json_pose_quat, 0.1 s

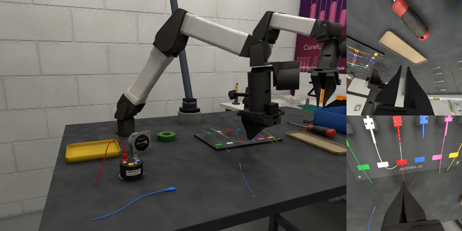R 368 -15 38, 2 13 -99, 1 99 13, 0. L 398 269 115, 21 -47 -86, 92 38 1, 13. Camera 859 -524 252, -87 45 -22, 46 89 0
{"right": {"position": [0.368, -0.015, 0.038], "rotation": [0.008, 0.007, 0.998, 0.063], "gripper": 0.000}, "left": {"position": [0.398, 0.269, 0.115], "rotation": [0.226, 0.537, 0.800, -0.144], "gripper": 0.013}}

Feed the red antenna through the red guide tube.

{"left": {"rotation": [0.226, 0.537, 0.800, -0.143]}}
